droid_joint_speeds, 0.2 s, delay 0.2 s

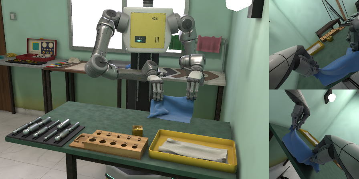R joints 53 19 -110 120 -19 -108 112, 429 57 862, 44 6 -90, 88 13 45, 0, tips 17 44 136, 25 56 136, 6 55 136, -11 51 132. L joints -5 17 -18 137 9 -74 9, 491 207 894, 25 -9 -96, -91 30 -27, 0, tips 17 -41 135, 26 -53 135, 7 -53 136, -11 -51 132. Torso joints 768. Base. Camera 1780 -116 1303, -96 3 -28, 2 100 2

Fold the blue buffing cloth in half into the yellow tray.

[-0.22, -0.04, -0.01, -0.16, -0.29, 0.08, -0.06, 1.00, 0.000, 0.000, 0.000, 0.000, 0.000, 0.000, 0.000, 0.000, 0.000, 0.000, 0.000, 0.000, -0.11, 0.00, -0.01, -0.04, -0.01, 0.14, -0.05, 0.99, 0.000, 0.000, 0.000, 0.000, 0.000, 0.000, 0.000, 0.000, 0.000, 0.000, 0.000, 0.000, 0.000, 0.000, 0.000, 0.00]
